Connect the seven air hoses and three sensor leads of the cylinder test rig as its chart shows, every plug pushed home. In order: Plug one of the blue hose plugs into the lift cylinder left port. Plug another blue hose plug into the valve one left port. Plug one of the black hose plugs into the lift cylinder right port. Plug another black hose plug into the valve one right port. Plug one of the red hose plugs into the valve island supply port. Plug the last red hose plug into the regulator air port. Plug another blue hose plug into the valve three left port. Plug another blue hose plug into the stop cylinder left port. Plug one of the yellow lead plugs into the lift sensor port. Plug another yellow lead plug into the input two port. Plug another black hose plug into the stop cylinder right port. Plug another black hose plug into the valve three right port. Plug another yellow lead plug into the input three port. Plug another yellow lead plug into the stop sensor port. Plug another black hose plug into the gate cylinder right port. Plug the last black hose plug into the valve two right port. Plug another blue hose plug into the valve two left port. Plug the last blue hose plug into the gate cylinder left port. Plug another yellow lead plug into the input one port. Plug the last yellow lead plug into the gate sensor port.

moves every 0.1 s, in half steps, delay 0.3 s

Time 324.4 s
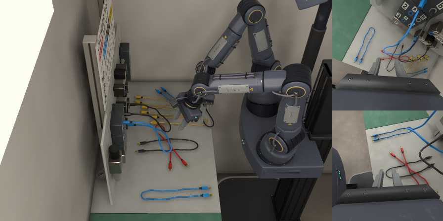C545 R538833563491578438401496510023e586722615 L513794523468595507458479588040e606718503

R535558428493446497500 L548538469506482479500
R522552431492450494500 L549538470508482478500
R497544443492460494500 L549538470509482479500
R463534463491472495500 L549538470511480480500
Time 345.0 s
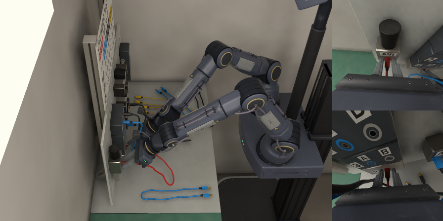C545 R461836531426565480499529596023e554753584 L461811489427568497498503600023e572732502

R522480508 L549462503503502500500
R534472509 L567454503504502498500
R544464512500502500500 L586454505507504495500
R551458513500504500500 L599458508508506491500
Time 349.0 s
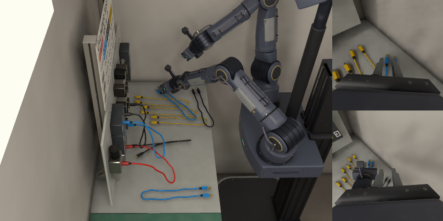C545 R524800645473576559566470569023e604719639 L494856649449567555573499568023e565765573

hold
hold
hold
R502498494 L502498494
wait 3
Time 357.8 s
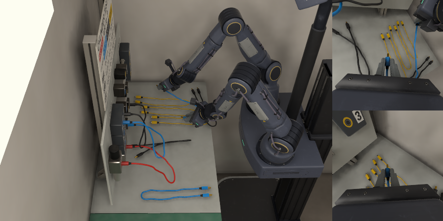C545 R492839630446573543564503577013e567732611 L524842579444570544541478588013e569732522

R486464422496476505500 L493460407499482502500
R487464420495476503500 L489458402499480502500
R486464419495476503500 L486458396497480503500
R485464423496478505500 L484456392497482503500
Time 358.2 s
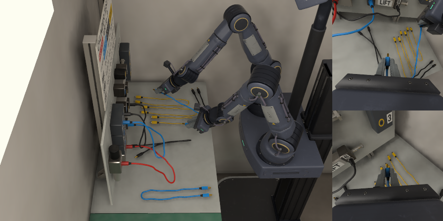C545 R489831614439573531551506586013e573728611 L525833561439570536531479593013e582725509

R484466421496476505500 L478452387496480502500
R487466420495476503500 L467456394496480502500
R487466423493476505500 L452464407497480503500
R487464423493476505500 L427486428497482503500
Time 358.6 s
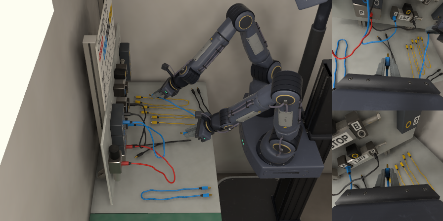C545 R486824597433572518535509593013e575727611 L521824538434570527518480596013e598721498

R490464423493476505500 L408506454497484503500
R487466423493476505500 L398516477497486503500
R486470432495478506500 L404516492497488503500
R480476442495482506500 L408510503499490502500
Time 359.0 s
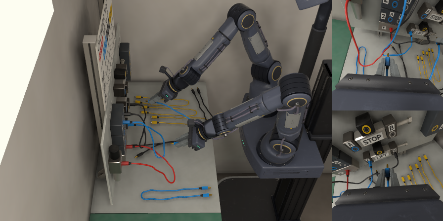C545 R483817580429570503518514597013e576726611 L509819520430569516505482598013e604721495

R471484456495486503500 L414504511500494503500
R461492471495490503500 L420500523
R459498485496494502500 L430500533
R461498491 L437500539500502503500
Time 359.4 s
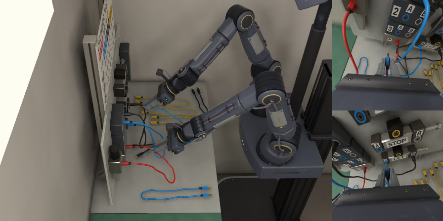C545 R479811566427567490503518598013e575727610 L488822518428569510497483598013e586724501

R470500496499498502500 L448502535503504503500
R481498498 L464502522
R491498498 L481500508504500501500
L493498505
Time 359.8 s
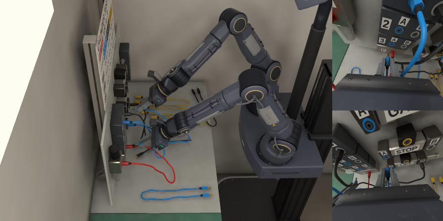C545 R470811562427566486499520598013e569731610 L473823525427568510498483598013e574729510

R502498501 L499498502502500501500
R502498501
hold
hold
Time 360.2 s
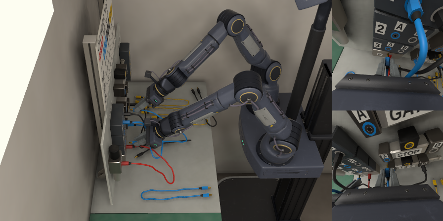C545 R468811562426566485499520598013e567732610 L469823527427567512498480598013e570732510

hold
hold
L502498501
R502498504 L502498504
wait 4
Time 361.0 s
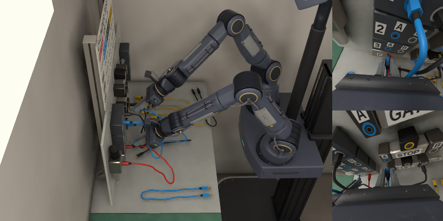C545 R468811562426566485499520598013e567732610 L469823527427567513499480598013e570732510

R500496500500498497500 L498496499
R499494502500496497500 L497494497
R495494503500496497500 L494496498
R493496502500498497500 L493496499
R492498501 L490496500
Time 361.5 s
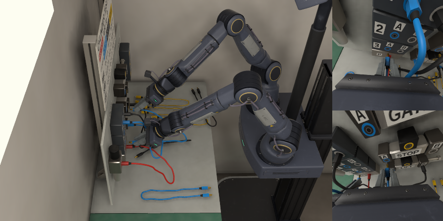C545 R468811562427566485498520598013e566733611 L469823527427567513499480598013e570732510

R490498500 L490496500
R490498500 L490498500
R492498501 L490498500
R492498501 L490498502
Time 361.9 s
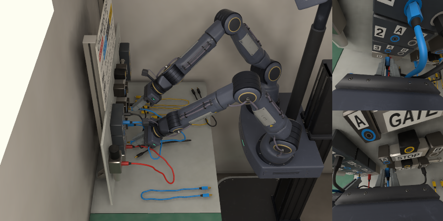C545 R466810563428568484497521598013e564734613 L467823527427567513499480598013e569732510

R490498502 L490498502
R487500503 L487500503
R485500503 L486500502
R483500502 L483500502
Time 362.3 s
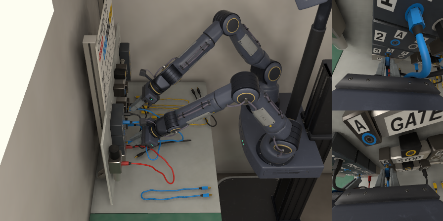C545 R464810562428568483497521598013e563735613 L465823526427567512498480598013e568733511

R483500502 L485500503
R480500502 L480500502
R476500501 L478500502
R472500503 L475500503
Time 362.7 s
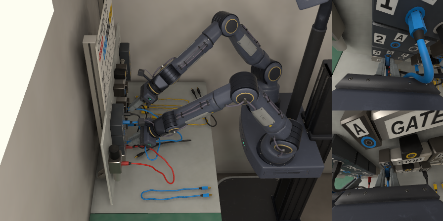C545 R462810562429568483497521598013e561736614 L463823526427567512499480598013e567734512

R470500502 L470500502
R475500503 L478500502
hold
hold
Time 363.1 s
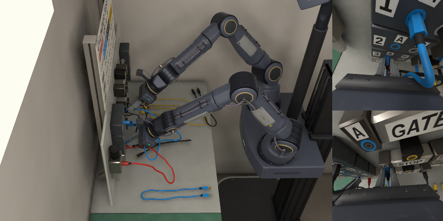C545 R461810562429569484497520598014e559738614 L462823526427567512498480598013e565735513

hold
R486500502 L487498503
R495500503499500504510 L497500503502500504510
R497500503 L500498503
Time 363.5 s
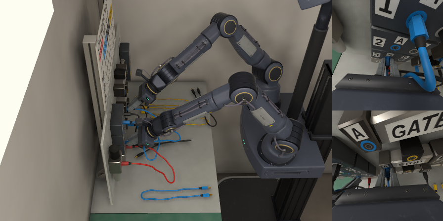C545 R461810562430569484497520598013e559738614 L462823526428568513499480598013e565735513

R497498503
L497498503
hold
hold
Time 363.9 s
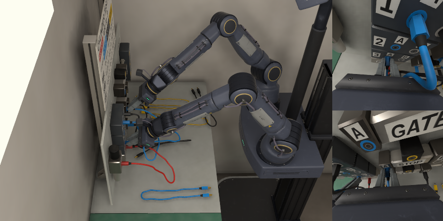C545 R461810562429569483497521598013e560737614 L462823526427567513499480598013e566735511

hold
hold
R503500500
hold
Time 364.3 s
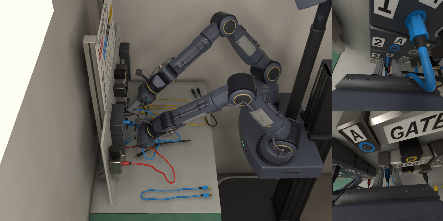C545 R460810563429568484497521598023e560737614 L461823527427567513499480598023e566735511

hold
R506494502 L511490499
R510490503 L524480496503500500500
R520482503 L543462494506500499500
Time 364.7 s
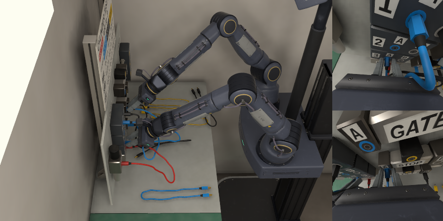C545 R460810563429568483497521598023e561737614 L461823527426566513499480598023e566735511

R527476504 L560448492508500499500
R537468509 L577436493508504496500
R545466511503500500500 L590428493507506495500
R554464515504500498500 L598424497505510494500
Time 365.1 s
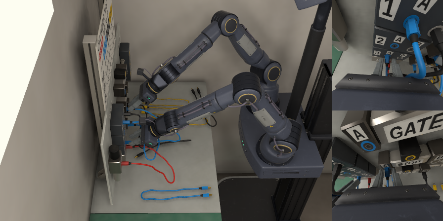C545 R462809563429568483497521598023e562735614 L466819526427566514499478597023e571731509

R560464518 L593430503503510493500
R565464521503498497500 L576448520502512488500
R571464526504498495500 L556470545498514486500
R571464529505498497500 L527500575494514488500
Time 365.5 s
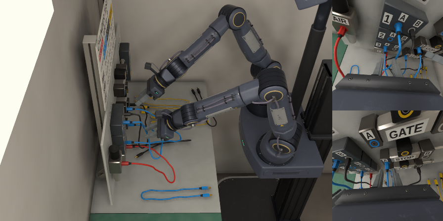C545 R471802565429568484497519598023e570730618 L484804524429567521502473596023e591722503

R569462532 L506520597492514491500e470498563
R562462537504500498500 L495536611489512491500e457502586
R547466543 L491538611488508496500
R527470553503500500500 L489540606488508498500
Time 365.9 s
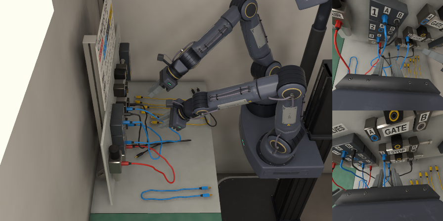C545 R485795570430570485496517599023e582724625 L495798532437573526509473596023e601719504

R510472562504500501500 L489542606487508500500
R492476568503502503500 L485544601487506500500
R479480571503502503500 L481550603487506500500
R476486571503502503500 L477554602492506501500
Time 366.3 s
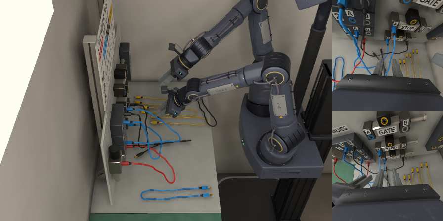C545 R495787579430571487496515599023e593721634 L493806555442577524515481597023e592721523

R477490566502502504500 L475556601493504502500
R481494565502502504500 L474558605493504505500
R485496563503502505500 L473556607494504508500
R488498560503502505500 L473554607495506509500
